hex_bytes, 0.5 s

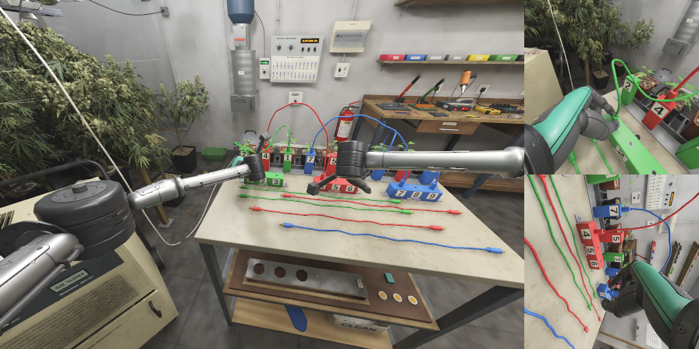R 300 324 401, 71 70 0, 0 0 100, 12, tips 15 28 125, 16 66 125, 6 44 74, -10 40 66, -22 39 60. L -46 387 580, 31 72 62, 87 4 -48, 0, tips 15 -37 123, 16 -58 126, 7 -46 63, -10 -43 56, -22 -42 51. Base. Head 0 28. Camera 452, 0 58 82, 100 0 0

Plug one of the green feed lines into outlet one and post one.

800800800800800800E0D8008008008008008008008008008008008008008008008507EE797800800800FFF80B80E80F7FC7F380B800800800800800800800800800800800800800800
